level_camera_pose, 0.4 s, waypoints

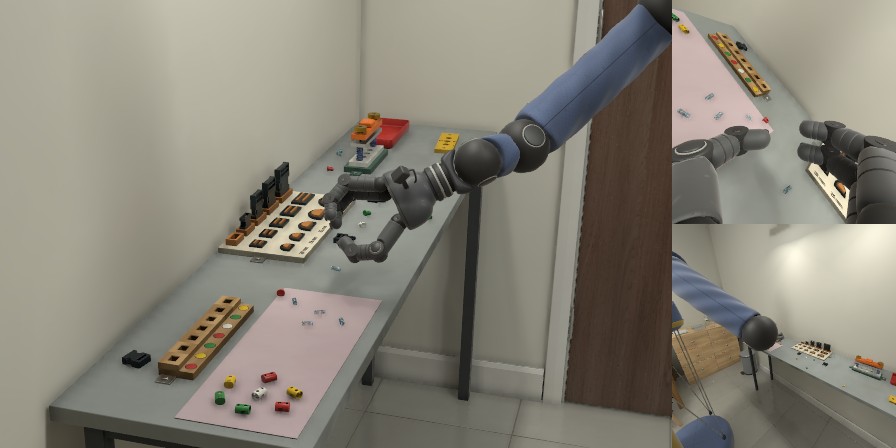R 3 624 1622, -89 45 -10, -34 -51 79, 32, tips 0 -27 158, 15 27 159, -15 27 159. Base. Camera 722, 0 35 94, 100 -1 0
R501656656411545490466449579032t500500500i500500500m500500500 B500500500

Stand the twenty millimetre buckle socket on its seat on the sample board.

R482658639427567492435434538027t500503499i500496499m500496499
